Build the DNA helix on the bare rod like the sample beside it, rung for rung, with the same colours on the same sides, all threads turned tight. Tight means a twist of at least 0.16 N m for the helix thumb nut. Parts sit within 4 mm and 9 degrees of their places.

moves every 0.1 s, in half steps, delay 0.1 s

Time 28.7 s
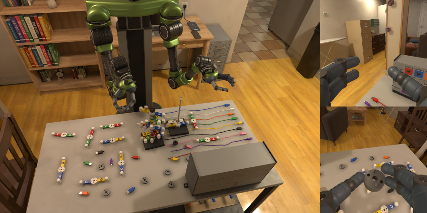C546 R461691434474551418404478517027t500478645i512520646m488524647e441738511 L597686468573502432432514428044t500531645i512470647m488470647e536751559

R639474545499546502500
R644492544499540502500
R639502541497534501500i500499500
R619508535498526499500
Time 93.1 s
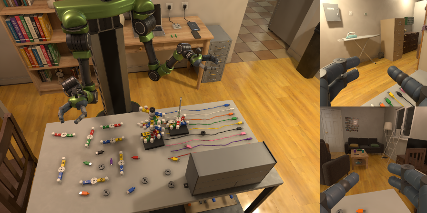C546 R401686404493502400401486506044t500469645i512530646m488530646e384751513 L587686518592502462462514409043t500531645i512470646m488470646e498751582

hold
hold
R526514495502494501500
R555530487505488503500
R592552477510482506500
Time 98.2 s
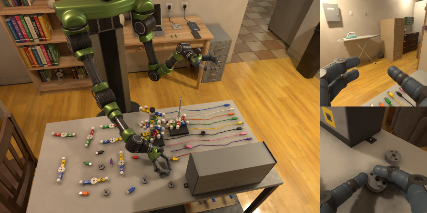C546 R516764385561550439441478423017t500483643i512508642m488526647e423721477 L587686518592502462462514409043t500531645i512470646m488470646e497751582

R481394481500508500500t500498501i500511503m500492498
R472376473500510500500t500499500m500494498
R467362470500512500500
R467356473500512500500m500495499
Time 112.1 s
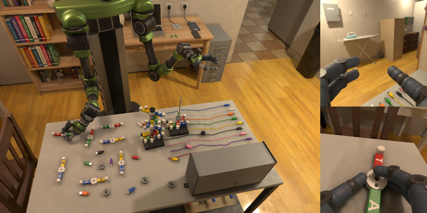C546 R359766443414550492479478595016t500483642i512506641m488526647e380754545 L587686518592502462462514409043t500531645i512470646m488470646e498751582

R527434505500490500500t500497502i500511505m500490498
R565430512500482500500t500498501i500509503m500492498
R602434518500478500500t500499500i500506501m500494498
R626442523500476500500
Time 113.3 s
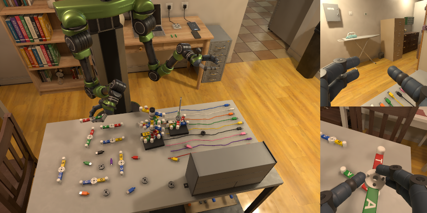C546 R413735454422550461446478581021t500480645i512512644m488524647e392754530 L587686518592502462462514409043t500531645i512470646m488470646e497751582

R627430542500470500500t500501500i500505502m500492498
R624428543500466500500t500501500i500505501m500493498
R621424544500464500500t500501500m500494499
R618422544501462498500t500501500i500503501m500495499
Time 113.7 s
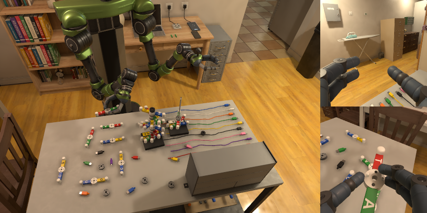C546 R435723461431550448432478570026t500477645i512517646m488523647e407751527 L587686518592502462462514409043t500531645i512470646m488470646e497751582

R616420545500460500500m500496499
R614418547500454500500
R613416546500450500500i500501500
R611416545500444500500m500497499
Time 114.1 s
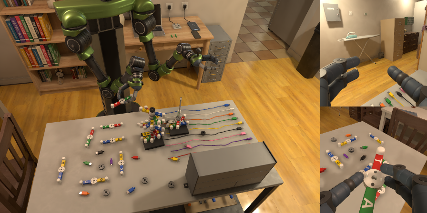C546 R456709468446550432416478550027t500476646i512519646m488523647e422745528 L587686518592502462462514409043t500531645i512470646m488470646e497751582

R609418541501438498500i500501500
R606424537500432500500
R603432528501428498500
R599448518500426500500
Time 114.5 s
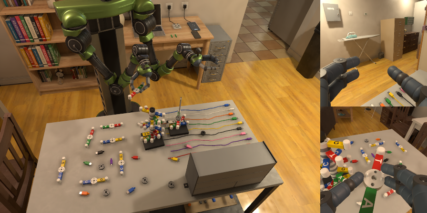C546 R477695475475550417404478516028t500476646i512520646m488523647e434738530 L587686519592502462462514409043t500531645i512470646m488470646e497751582

R596462507501426498500m500496499
R598480497500426500500i500499500
R602494487501426498500t500503499
R609512475501426498500
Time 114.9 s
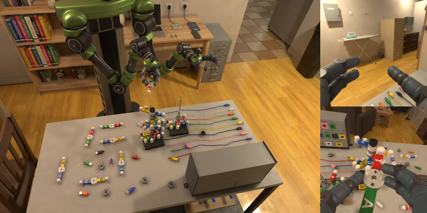C546 R496689476513550414406478473028t500476646i512519646m488523647e438736525 L587686519592502462462514409043t500531645i512470646m488470646e497751582

R610524466501430498500
R599530465501442498500
R580528469501456498500
R548520480501474498500
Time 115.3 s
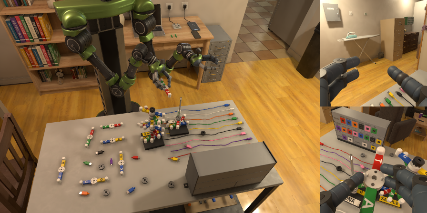C546 R515692472545550426424478439027t500477645i512519646m488523647e436735516 L587686518592502461462514409043t500531645i512470646m488470646e497751582

hold
hold
R496500500500498500500
hold
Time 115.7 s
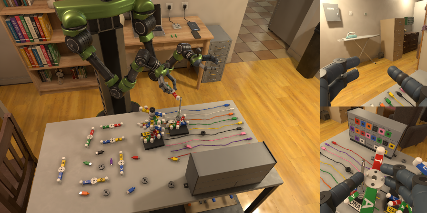C546 R520694470551550430429478433027t500477645i512519646m488523647e436735515 L587686519592502462462514409043t500531645i512470646m488470646e497751582

hold
R521500489
R542500477
R560502467
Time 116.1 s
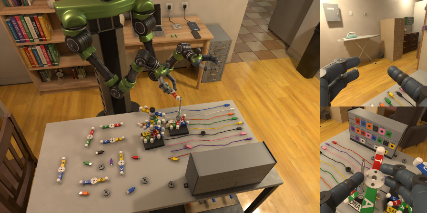C546 R522694469551550430429478433027t500477645i512519646m488523647e437734514 L587686519592502462462514409043t500531645i512470646m488470646e497751582

R560504467500502500500
R546502474
R528500484
R511502493
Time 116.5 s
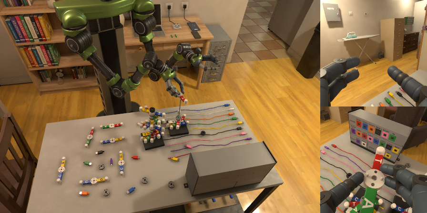C546 R532695463550550430429478433027t500477645i512519646m488523647e441730512 L587686518592502462462514409043t500531645i512470646m488470646e497751582

R501506498
R497508501
R497510501
R497508501
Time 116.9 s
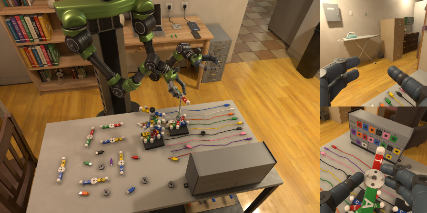C546 R533696463550550430429478433027t500477645i512519646m488523647e441730512 L587686518592502462462514409043t500531645i512470646m488470646e497751582

R497508501
R497506501
R497506501
hold
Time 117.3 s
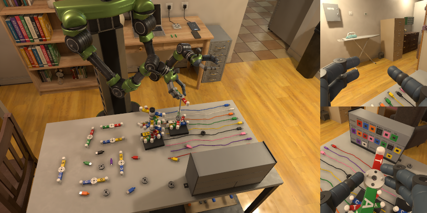C546 R533698463550550430429478433027t500477645i512519646m488523647e440731512 L587686518592502462462514409043t500531645i512470646m488470646e497751582

hold
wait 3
R494496501
hold
R494496501
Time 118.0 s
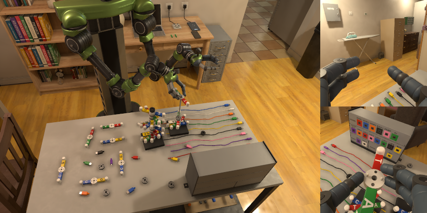C546 R533698463550550430429478433027t500477645i512519646m488523647e439731513 L587686518592502462462514409043t500531645i512470646m488470646e497751582

hold
hold
R497520501
R497544501
